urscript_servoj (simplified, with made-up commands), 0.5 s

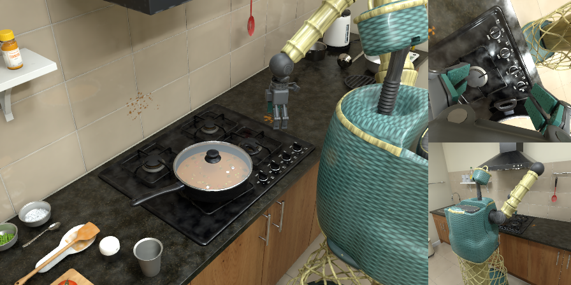R joints 154 30 35 138 -54 -49 23, 471 -120 186, 0 1 -100, -70 71 1, 112. Torso joints 629. Base. Camera -261 1117 1098, 53 -62 -58, -77 -64 -1
servoj([2.6813, 0.5178, 0.6162, 2.4127, -0.9474, -0.8559, 0.4032])
rq_move(0)
set_torso([0.629])
set_base([0.000, 0.000, 0.0000])

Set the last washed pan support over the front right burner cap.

halt
